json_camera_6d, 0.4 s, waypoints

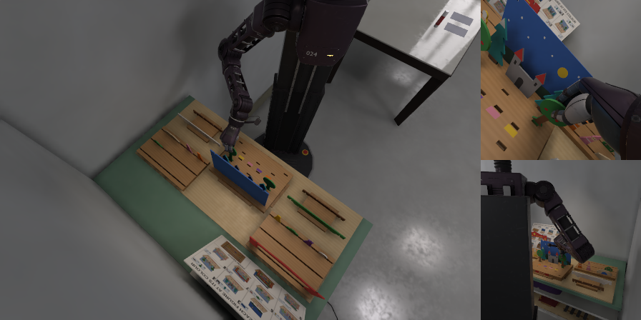R -40 -48 1085, -7 52 85, -49 72 -48, 0, tips 13 32 105, 20 45 105, 6 42 105, -8 36 47, -18 35 42. Base. Camera 1953, 0 -43 -90
{"arm": {"position": [-0.040, -0.048, 1.085], "rotation": [0.866, 0.453, -0.210, -0.495, 0.724, -0.481], "gripper": 0.000, "thumb": [0.013, 0.032, 0.105], "index": [0.020, 0.045, 0.105], "middle": [0.006, 0.042, 0.105], "ring": [-0.008, 0.036, 0.047], "little": [-0.018, 0.035, 0.042]}, "base": [0.000, 0.000, 0.000]}

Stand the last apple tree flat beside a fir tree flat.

{"arm": {"position": [-0.040, -0.046, 1.088], "rotation": [0.866, 0.453, -0.211, -0.494, 0.719, -0.488], "gripper": 0.000, "thumb": [0.012, 0.044, 0.101], "index": [0.019, 0.041, 0.104], "middle": [0.005, 0.035, 0.101], "ring": [-0.008, 0.035, 0.048], "little": [-0.018, 0.035, 0.042]}, "base": [0.000, 0.000, 0.000]}
